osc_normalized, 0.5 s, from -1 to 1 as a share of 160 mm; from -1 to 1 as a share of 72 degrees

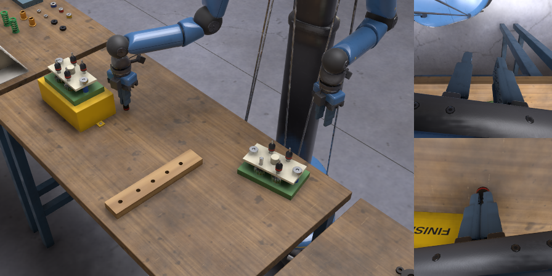R 433 -443 39, 0 0 -100, 0 100 0, 5. L 215 202 97, 0 0 -100, 43 90 0, 30. Base. Camera 1505 579 1215, -62 -39 -68, -54 84 0

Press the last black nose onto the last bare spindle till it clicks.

[0.018, 0.241, 0.205, 0.000, 0.000, 0.000, 1.00, 0.000, 0.000, 0.000, 0.000, 0.000, 0.000, 0.35, 0.000, 0.000, 0.000]
